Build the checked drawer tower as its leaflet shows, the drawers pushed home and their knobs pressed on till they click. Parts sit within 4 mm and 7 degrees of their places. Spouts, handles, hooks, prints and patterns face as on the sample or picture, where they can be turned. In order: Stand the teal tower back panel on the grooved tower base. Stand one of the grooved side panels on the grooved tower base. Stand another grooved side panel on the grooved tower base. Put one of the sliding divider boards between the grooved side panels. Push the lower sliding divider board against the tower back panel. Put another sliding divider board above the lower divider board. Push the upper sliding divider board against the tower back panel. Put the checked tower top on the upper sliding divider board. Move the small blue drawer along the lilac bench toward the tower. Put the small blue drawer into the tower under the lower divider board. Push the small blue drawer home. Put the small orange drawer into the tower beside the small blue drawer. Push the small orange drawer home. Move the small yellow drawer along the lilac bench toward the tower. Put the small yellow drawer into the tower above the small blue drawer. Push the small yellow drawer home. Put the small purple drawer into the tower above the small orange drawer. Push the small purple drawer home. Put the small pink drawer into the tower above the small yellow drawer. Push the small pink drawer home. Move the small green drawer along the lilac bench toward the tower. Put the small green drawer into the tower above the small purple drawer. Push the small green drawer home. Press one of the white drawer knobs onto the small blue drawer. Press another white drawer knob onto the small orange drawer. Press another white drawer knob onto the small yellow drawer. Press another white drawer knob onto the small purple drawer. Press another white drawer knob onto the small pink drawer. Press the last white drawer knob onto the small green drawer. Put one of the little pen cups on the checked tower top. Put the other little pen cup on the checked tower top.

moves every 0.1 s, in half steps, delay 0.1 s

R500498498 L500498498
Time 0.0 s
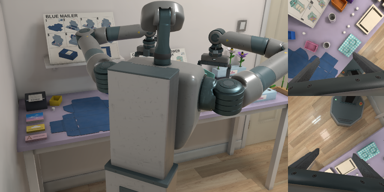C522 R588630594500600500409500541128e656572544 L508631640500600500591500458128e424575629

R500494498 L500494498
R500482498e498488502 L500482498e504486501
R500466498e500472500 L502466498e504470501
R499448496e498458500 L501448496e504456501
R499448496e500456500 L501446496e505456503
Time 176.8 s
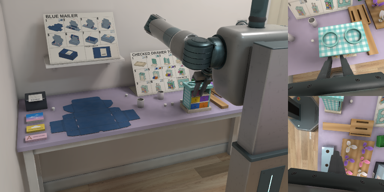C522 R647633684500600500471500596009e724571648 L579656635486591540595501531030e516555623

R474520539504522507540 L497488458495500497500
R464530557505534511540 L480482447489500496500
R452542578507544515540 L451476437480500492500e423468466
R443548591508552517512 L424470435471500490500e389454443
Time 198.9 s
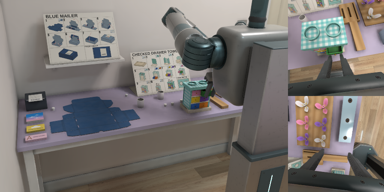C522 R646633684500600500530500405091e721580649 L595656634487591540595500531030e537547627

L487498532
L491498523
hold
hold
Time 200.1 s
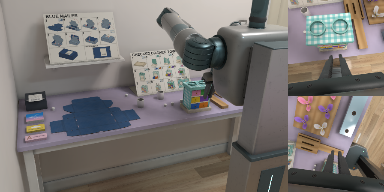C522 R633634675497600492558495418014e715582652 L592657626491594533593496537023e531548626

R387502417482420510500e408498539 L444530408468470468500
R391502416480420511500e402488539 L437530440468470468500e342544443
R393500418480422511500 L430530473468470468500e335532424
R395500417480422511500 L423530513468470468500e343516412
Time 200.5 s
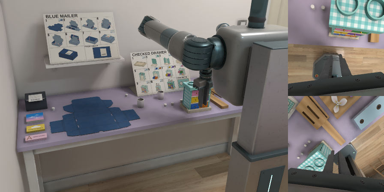C522 R612634659499597478592492461014e695582660 L580663612508599512581487557023e501558617

R396502419480422511500e381494527 L419530543468470466500
R398502421482422510500e376490522 L414530565468470466500
R404504427482426510500e378492515 L412528573470470466500
R420514438486438509500e391494508 L412528575470470468500
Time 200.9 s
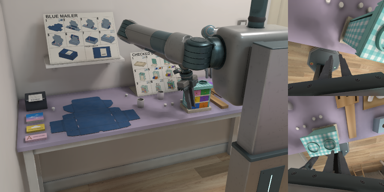C522 R596635647506595469600495503014e679581664 L567668619524597497568485571023e483560605

R440524452487452507500e415496503 L413526577470470468500
R467532471493472506500 L415526577470470468500
R487532487497486503500 L419524578470470468500
R499522496 L431520575468470468500
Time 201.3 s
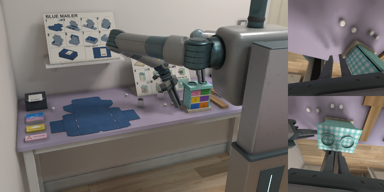C522 R585640639512593464595500531014e663582665 L550674635547587485549489587023e469573591

R502510500 L443512574470470468500
L453506574473474471500
L461502572478478476500
L472500560486484485500
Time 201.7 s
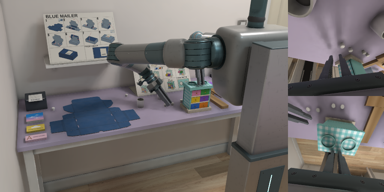C522 R585642639512593464595500531014e662583665 L541676647563575479534497594023e470584590

L483500545
L493498524498496498500
hold
hold
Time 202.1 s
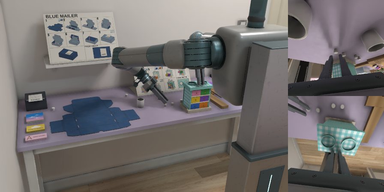C522 R585642639512593464595500531014e662583665 L537676655568571479529500596023e475590593

R502498498
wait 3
R504498499
R506498499 L504498499
hold
hold
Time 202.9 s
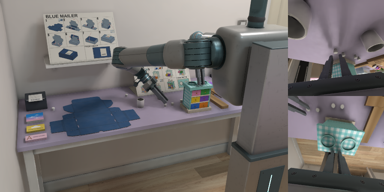C522 R585642639512593464595500531014e663583665 L538676655568571479529500596023e475590594

hold
hold
L502506500
L502516500
L502526500500502500500
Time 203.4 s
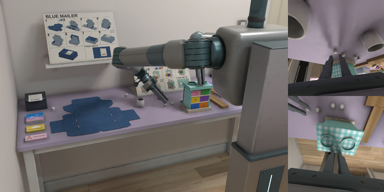C522 R586642639512593464595500531014e663583665 L538677655568571479529500596023e476590594

L502528498
L502522498
L502514498
hold
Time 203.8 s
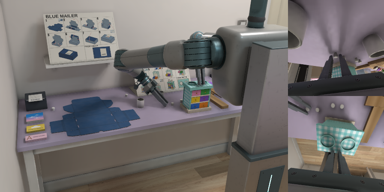C522 R586642640512593464595500531014e663583665 L538681655568571479530500595023e477593595

L502502498
hold
L502498498500500500477
hold
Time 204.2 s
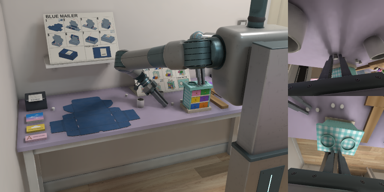C522 R586642639512593464595500531014e663583665 L538682655568571479530500595023e478594595

hold
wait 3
L502486500
L502474498
L506464488
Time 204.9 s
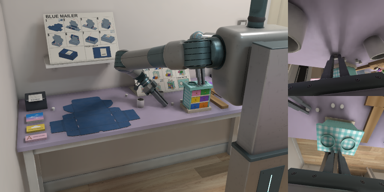C522 R586642639512593464595500531014e663583665 L538681655568570479530500595016e477593595

L511464477502500502500e479470488
L522472460508504506500
L533482447516510515500
L544492441522516524500
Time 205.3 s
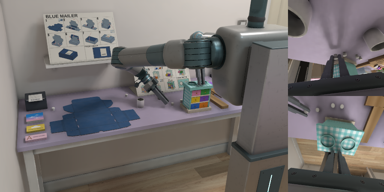C522 R586642639512593464595500531014e663582665 L539676652567572480530499595016e473588592

L551492443527520529500
L552492447532520532500
L554490449532522534500e510418524
L554490449534522533500e525414537
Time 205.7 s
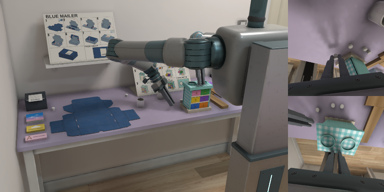C522 R586642639512593464595500531014e663583665 L548675641550586487542489590016e469574591

L552488449532524534500e534426543
Re500500500 L552488449532522534500e538452541
L553488451532522534500e545470545
R502500498 L553488451532522534500
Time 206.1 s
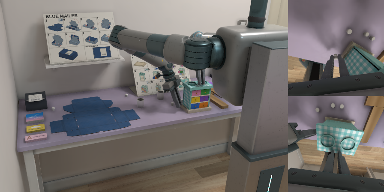C522 R586642639512593464595500531014e663583665 L557674632530595500557482580016e475563598

L553486453532522534500
L551486456534522533500
L552486459534522533500
L548490469534522533500
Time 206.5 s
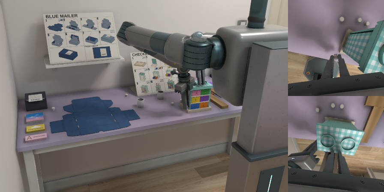C522 R586642639512593464595500531014e663583665 L566672624511598517571480567016e488563609

L545496480534520533500
L539502493534520533500
L536508504534520533500
L532510513532522534500
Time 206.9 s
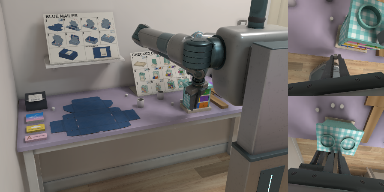C522 R586642639512593464595500531014e663583665 L573671621497594534581483555016e503568618

L529514520532522534500e634538539
L529516526534522533500e630536532
L527516527534522533500
L523516530531518530500
